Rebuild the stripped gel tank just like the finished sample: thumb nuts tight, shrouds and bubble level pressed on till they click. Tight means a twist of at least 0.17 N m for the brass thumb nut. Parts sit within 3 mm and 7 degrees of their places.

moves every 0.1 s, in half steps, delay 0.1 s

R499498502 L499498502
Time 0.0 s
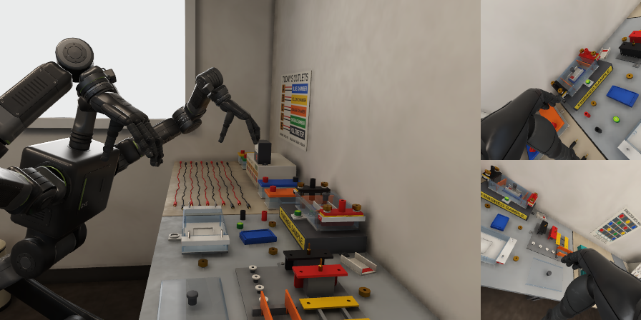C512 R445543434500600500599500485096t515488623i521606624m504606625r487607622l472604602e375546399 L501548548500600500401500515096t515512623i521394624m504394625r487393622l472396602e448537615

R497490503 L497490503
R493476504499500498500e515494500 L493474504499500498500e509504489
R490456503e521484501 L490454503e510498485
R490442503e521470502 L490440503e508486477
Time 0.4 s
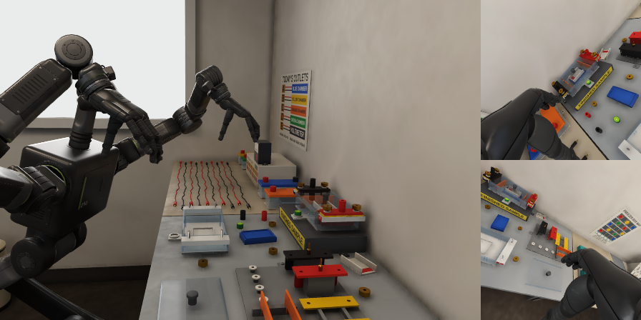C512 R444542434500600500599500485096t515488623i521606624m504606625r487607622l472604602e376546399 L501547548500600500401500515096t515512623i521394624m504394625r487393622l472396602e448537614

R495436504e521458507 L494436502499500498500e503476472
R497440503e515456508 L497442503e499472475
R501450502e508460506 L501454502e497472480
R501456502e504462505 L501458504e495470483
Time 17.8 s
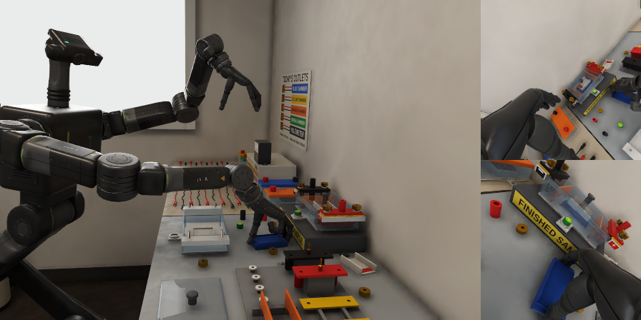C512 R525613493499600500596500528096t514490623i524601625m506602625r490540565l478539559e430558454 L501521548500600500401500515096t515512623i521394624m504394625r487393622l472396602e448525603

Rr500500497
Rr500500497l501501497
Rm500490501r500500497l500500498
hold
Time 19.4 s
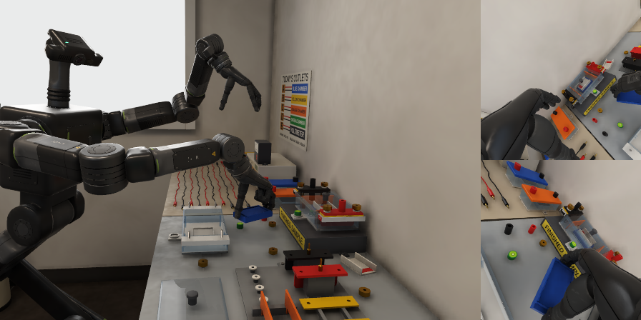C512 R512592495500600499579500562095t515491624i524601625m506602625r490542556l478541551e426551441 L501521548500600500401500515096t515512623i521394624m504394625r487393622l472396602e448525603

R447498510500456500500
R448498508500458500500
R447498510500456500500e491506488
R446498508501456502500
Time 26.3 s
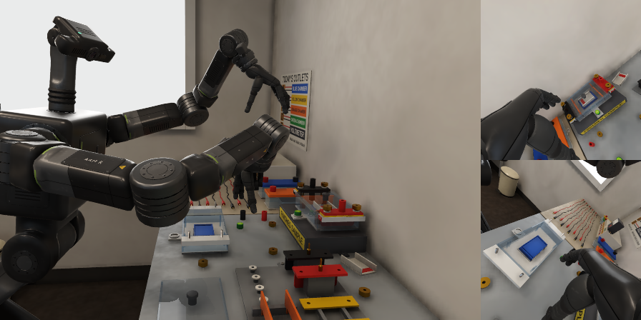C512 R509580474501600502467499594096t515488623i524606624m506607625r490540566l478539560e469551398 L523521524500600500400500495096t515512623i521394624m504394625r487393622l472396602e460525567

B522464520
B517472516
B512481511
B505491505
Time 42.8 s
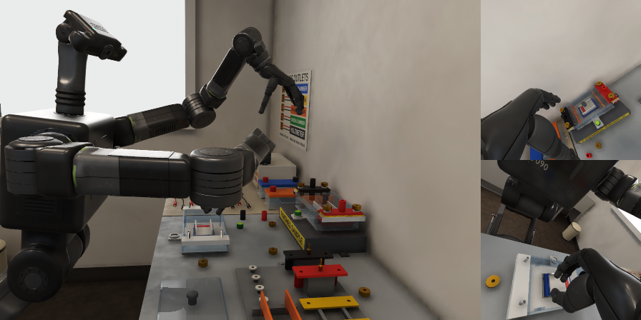C512 R485589483494600505409493540011t516535622i523561624m506562624r490540565l479539559e490545404 L532521517500600500401500488096t515512623i521394624m504394625r487393622l472396602e466525555

R521500449498544501500l500500501
R521500449498542501500
R522498451500542500500m500501500
R524496450499542498500
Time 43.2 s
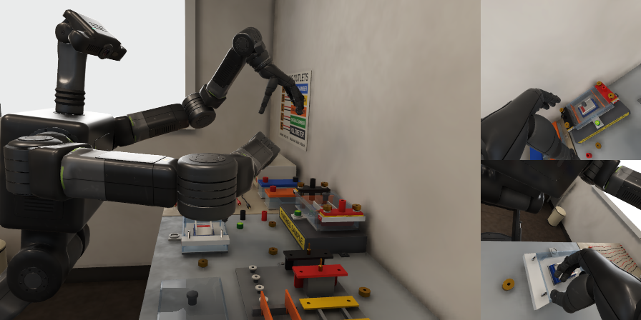C512 R490589474495600505424493564021t515529624i524565626m506565625r490540566l479539560e488545388 L532521517500600500401500488096t515512623i521394624m504394625r487393622l472396602e466525556

R524498450499542498500
R524498450498544499500e471488431
R522498451498544501500e469488434
R522496451500542500500e469488440
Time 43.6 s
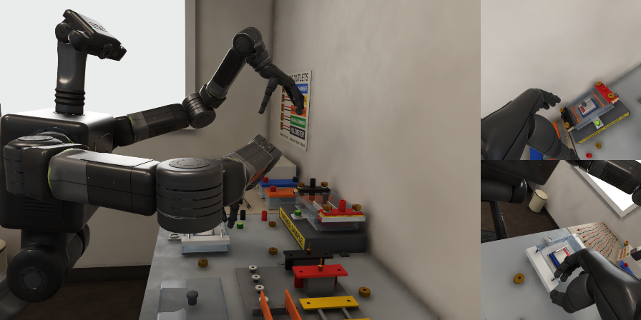C512 R495589464498600506445494584022t515528625i524565626m506565625r490540566l479539560e483544374 L532521517500600500401500488096t515512623i521394624m504394625r487393622l472396602e466525555

R522498451500542500500
R524498450499542498500
R522498451498542501500
R522498452498542501500
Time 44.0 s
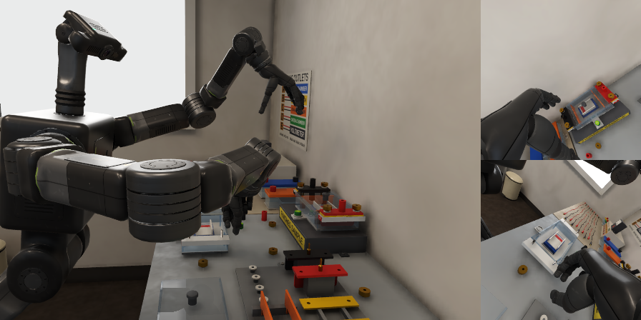C512 R500589454499600506471494596022t515528625i524565626m506565625r490540566l479539560e476542362 L532521517500600500401500488096t515512623i521394624m504394625r487393622l472396602e466525555

R522498452498542501500
R522498452498542499500
R522498452498544499500e462486461
R522498452498544501500e463484464
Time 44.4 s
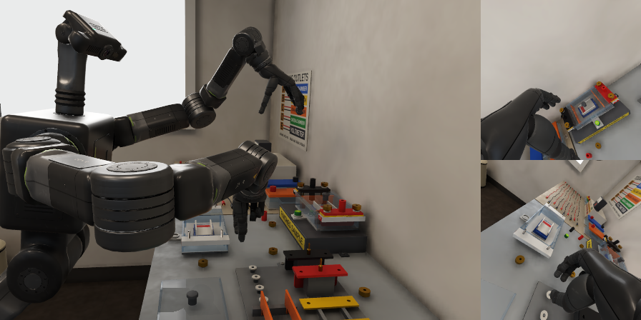C512 R504589445500600505499495600022t515528625i524565626m506565625r490540566l479539560e469541353 L532521517500600500401500488096t515512623i521394624m504394625r487393622l472396602e466525555

R522498452498542501500
R522500451498542501500
R524498452498542501500
R522498452498544501500
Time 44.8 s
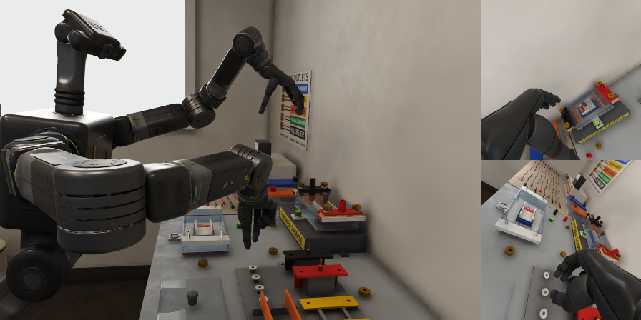C512 R509589435501600504528496596022t515528625i524565626m506565625r490540566l479539560e461539347 L532521517500600500401500488096t515512623i521394624m504394625r487393622l472396602e466525555

R522498452500542500500
R522498452498542499500
R522498452498542501500
R522496452498544501500
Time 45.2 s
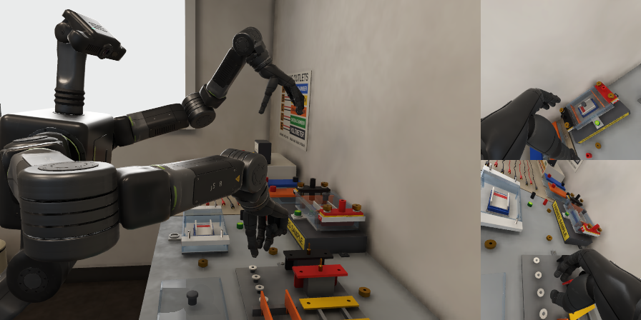C512 R514589426502600502554497584022t515528625i524565626m506565625r490540566l479539560e455539342 L532521517500600500401500488096t515512623i521394624m504394625r487393622l472396602e466525555

R522498452498544501500
R522498452498542501500
R523498454498542501500
R522496452500542500500
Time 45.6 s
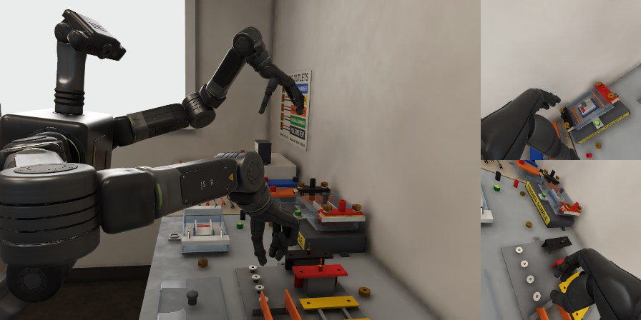C512 R518589416501600501576498565022t515528625i524565626m506565625r490540566l479539560e451539339 L532521517500600500401500488096t515512623i521394624m504394625r487393622l472396602e466525555

R522496452500544500500e488496493
R522498452498542501500e490494494
R524500452499542502500e495492497
R525504454499542502500e500500500
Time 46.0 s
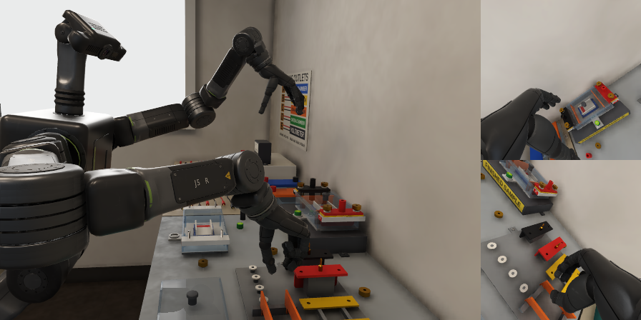C512 R523589407501600501591499541022t515528625i524565626m506565625r490540566l479539560e448539337 L532521517500600500401500488096t515512623i521394624m504394625r487393622l472396602e466525555

R521514455498542501500e502504501
R517530464500534500500
R511544472500526500500
R506548486
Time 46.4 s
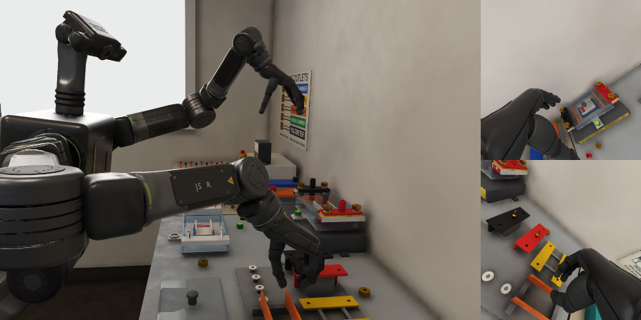C512 R527593398500600501599500517022t515528625i524565626m506565625r490540566l479539560e448539337 L532521517500600500401500488096t515512623i521394624m504394625r487393622l472396602e466525555

R501540496498506501500
R499522502
hold
hold
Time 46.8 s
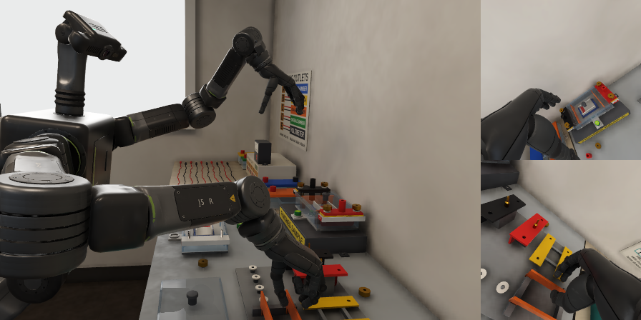C512 R528601397500600500599500513022t515528625i524565626m506565625r490540566l479539560e449541338 L532521517500600500401500488096t515512623i521394624m504394625r487393622l472396602e466525555

R498496501
hold
R499504502t500506500i500494500m500495500
R499518504
R500524506i500494500m500495500
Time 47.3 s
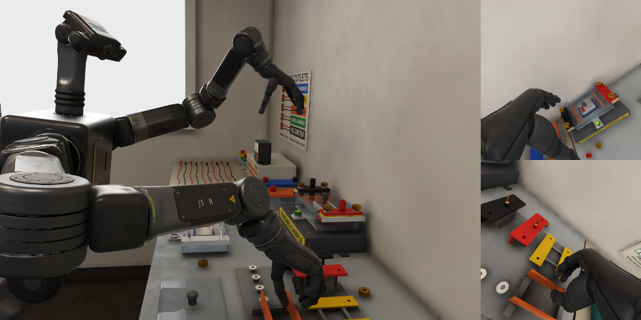C512 R528601397500600500599500513020t515529625i524564626m506565625r490540566l479539560e449541338 L532521517500600500401500488096t515512623i521394624m504394625r487393622l472396602e466525555

R499518504501500498500t500505500i500494500m500495500
R499506502t500505500i500494500m500495500
Ri500494500m500495500
Rt500505500i500494500m500495500
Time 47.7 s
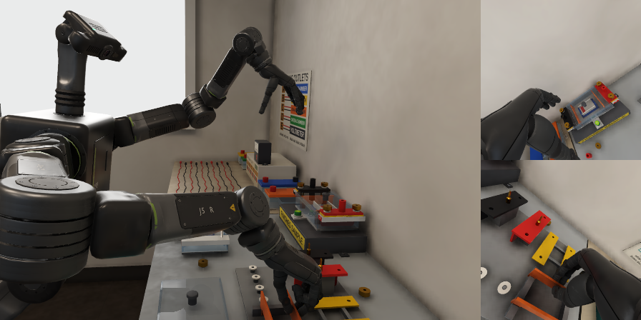C512 R528605398501600501599499513004t515537625i524555626m506557625r490540566l479539560e449543338 L532521517500600500401500488096t515512623i521394624m504394625r487393622l472396602e466525555

Rt500501500i500498500m500495500
Rt500503499i499497499m500499500
Rt500508497i498495497m500498498r500500498l500500499
Rt501514495i499496498m500498498r500500497l500500497
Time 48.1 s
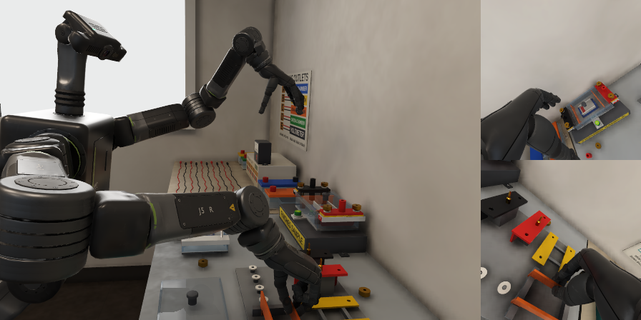C512 R528604398501600501599499513001t515536625i523552626m506553626r490540566l479539560e449543338 L532521517500600500401500488096t515512623i521394624m504394625r487393622l472396602e466525555

Rt501515495i499496498m499496498l501500497
Ri499496498m499497498r500500497
Rt501513496i499496498r500500497l501501498
Ri499496498l501500498
R499498502i499496498m500498499r500500497l500500498
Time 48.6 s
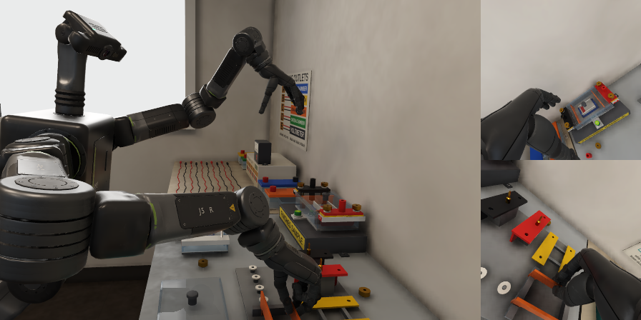C512 R528605398501600501599499512000t515537625i523551626m506553624r490540562l479540556e449543338 L532521517500600500401500488096t515512623i521394624m504394625r487393622l472396602e466525555

Ri499496498l500500498
R497498505
Ri500496498r500501497l500501498
hold
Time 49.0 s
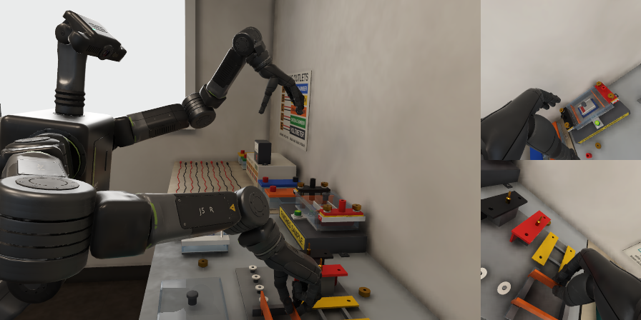C512 R528605398501600501599499512000t515538625i523551626m506553624r490540560l479540554e449543338 L532521517500600500401500488096t515512623i521394624m504394625r487393622l472396602e466525555

hold
R498484501i499496498r500501499l500501499
R497470503498498501500
R492456510498494501500
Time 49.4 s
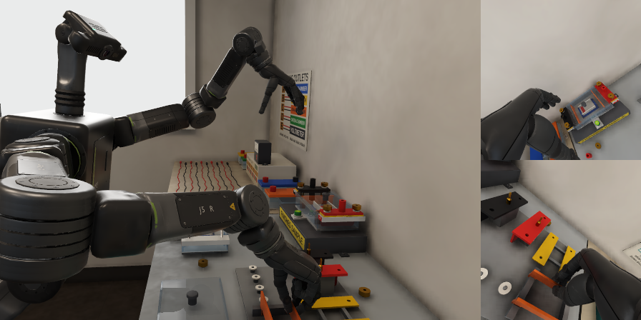C512 R528604398500600501599499512000t515537625i524551626m506553624r490541557l479541552e449543338 L532521517500600500401500488096t515512623i521394624m504394625r487393622l472396602e466525555

R485452523500488500500i499496498r499501499l500501499
R473458545500476500500
R460468565500466500500e508486506
R453478579500458500500e513486509
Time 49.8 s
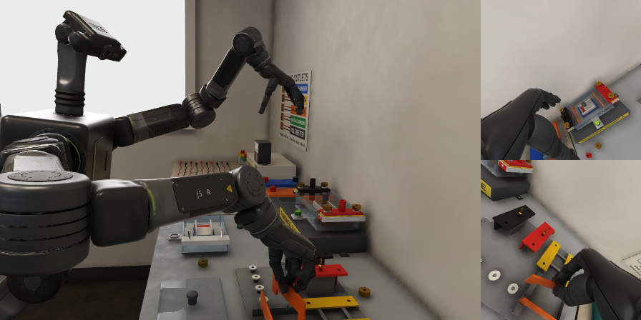C512 R525596403500600500597500523000t514538625i524550626m506554625r490542556l478542551e449541338 L532521517500600500401500488096t515512623i521394624m504394625r487393622l472396602e466525555

R450484584500456500500t503513495i499498498m500496498r500501499
R450486584500456500500
R448488585500456500500
R448486585500456500500
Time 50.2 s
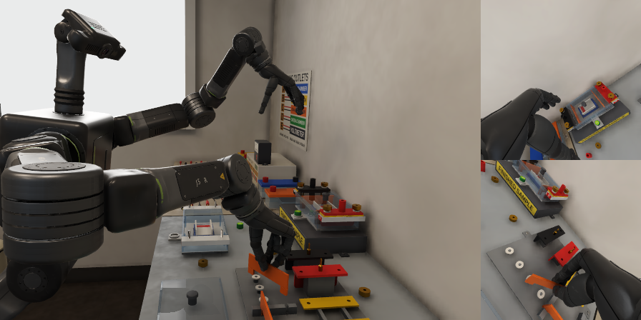C512 R516593419500600500587500550000t514538624i523550626m506554625r490543556l478542551e452539340 L532521517500600500401500488096t515512623i521394624m504394625r487393622l472396602e466525555

R450486584500458500500
R450486584500456500500e536484527
R450488584500456500500
R450486584500456500500
